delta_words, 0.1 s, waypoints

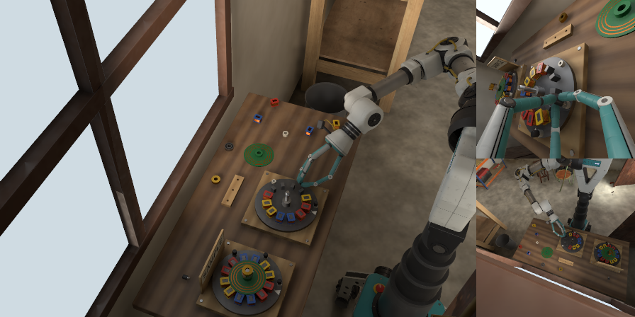R 195 1330 1006, -68 57 -45, 48 82 32, 7, tips 0 -5 199, 11 6 199, -10 6 199. Base. Camera 1386, 0 77 64, 100 0 0

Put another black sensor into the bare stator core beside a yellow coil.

R right 5 down 2 away 3 tipright 1 close 7t500504499i490498497m511497497 B500500500
